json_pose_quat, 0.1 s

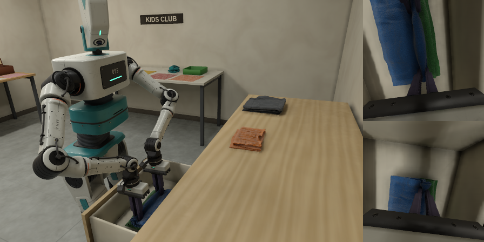R 311 -215 655, 7 -1 -100, -99 13 -8, 13. L 336 -31 654, 7 -1 -100, -99 13 -7, 12. Base. Camera 782 -989 1436, -29 88 -36, 95 30 -3
{"right": {"position": [0.311, -0.215, 0.655], "rotation": [0.024, -0.661, 0.750, -0.029], "gripper": 0.013}, "left": {"position": [0.336, -0.031, 0.654], "rotation": [0.025, -0.660, 0.751, -0.025], "gripper": 0.012}, "base": [0.000, 0.000, 0.000]}

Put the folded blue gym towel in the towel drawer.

{"right": {"position": [0.309, -0.217, 0.650], "rotation": [0.049, -0.659, 0.748, -0.059], "gripper": 0.009}, "left": {"position": [0.335, -0.029, 0.650], "rotation": [0.053, -0.660, 0.747, -0.053], "gripper": 0.009}}
